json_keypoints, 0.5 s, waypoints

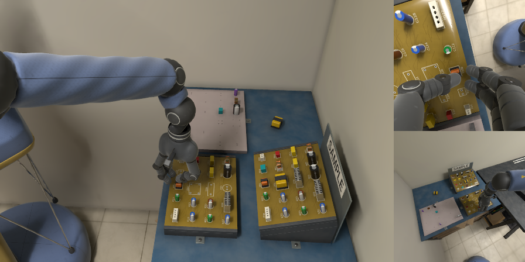R 329 -709 51, -2 7 -100, -34 94 7, 7, tips 0 -9 168, 15 21 178, -15 21 178. Base. Camera -195 -1270 928, 55 50 -67, 68 -73 0
{"arm": {"points": [331.1, -717.0, 170.5, 333.3, -721.5, 49.8, 324.0, -695.8, 51.8], "thumb": [0.0, -8.8, 168.5], "index": [15.2, 21.3, 178.0], "middle": [-15.2, 21.0, 177.9]}, "base": [0.0, 0.0, 0.000]}

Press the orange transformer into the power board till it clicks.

{"arm": {"points": [325.7, -701.3, 182.8, 332.1, -719.3, 60.7, 312.1, -664.1, 65.7], "thumb": [0.0, -41.3, 181.9], "index": [15.2, 21.4, 177.9], "middle": [-15.2, 20.6, 178.0]}}
